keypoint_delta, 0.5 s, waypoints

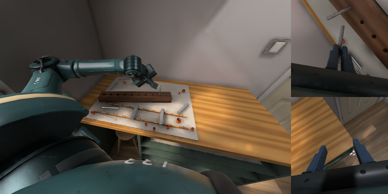R 540 185 81, 37 77 52, 82 -1 -57, 60. L 26 304 470, 34 71 61, -79 57 -21, 8. Base. Head 35 42. Camera 418, 0 67 74, 100 0 0

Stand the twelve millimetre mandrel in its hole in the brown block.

R500500499499499502500500502 L514487445424485528419515516 B500500500
